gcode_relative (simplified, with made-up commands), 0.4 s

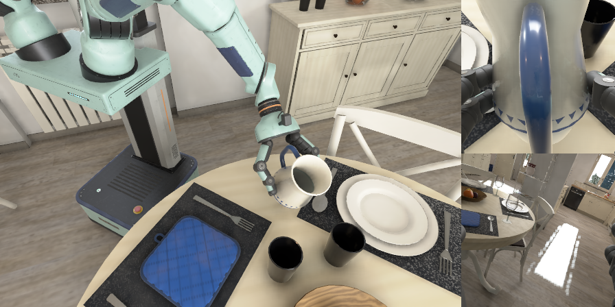R 469 -19 359, 43 90 -7, 87 -39 29, 152, tips 0 -92 177, 15 90 178, -15 90 178. L 161 830 113, 54 59 -59, 74 -67 0, 93, tips 0 60 176, 15 -52 178, -15 -57 178. Camera 592 874 620, -63 -32 -71, -45 89 0

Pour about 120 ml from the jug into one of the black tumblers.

T2 G91 G1 X5.1 Y33.0 Z2.8 A-11.8 B9.9 C1.2 S77.7
